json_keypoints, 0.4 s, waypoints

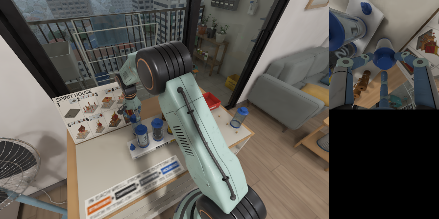R 559 -21 166, 0 0 -100, 100 -7 0, 56, tips 0 -36 146, 31 17 147, -31 18 147. Base. Camera 35 161 749, 56 -43 -71, -61 -79 0
{"arm": {"points": [558.2, -21.5, 285.6, 520.9, -18.5, 165.5, 596.4, -24.0, 165.7], "thumb": [0.0, -35.9, 146.3], "index": [30.9, 17.4, 146.7], "middle": [-31.3, 18.1, 146.5]}, "base": [0.0, 0.0, 0.000]}

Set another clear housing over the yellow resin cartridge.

{"arm": {"points": [558.2, -21.5, 285.6, 530.3, -19.2, 165.5, 586.9, -23.3, 165.7], "thumb": [0.0, -24.9, 146.3], "index": [19.9, 11.4, 146.7], "middle": [-21.3, 12.1, 146.5]}, "base": [-0.6, 0.1, 0.000]}
